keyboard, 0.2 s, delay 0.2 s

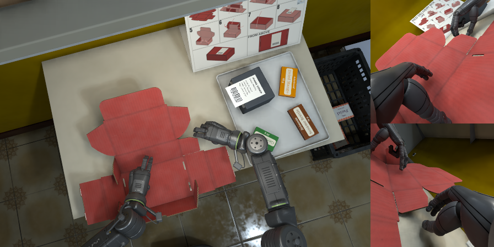R 49 1026 176, -57 79 21, -75 -61 26, 16, tips 13 25 104, 20 54 105, 5 53 105, -8 34 55, -18 33 50. L -126 1023 45, 4 94 33, -11 34 -94, 81, tips 12 10 103, 20 -89 104, 5 -90 105, -8 -34 56, -18 -33 50. Base. Camera 1052, 0 98 21, 100 0 0

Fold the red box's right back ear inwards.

R> d3 r6 s19 k1 q4 l3
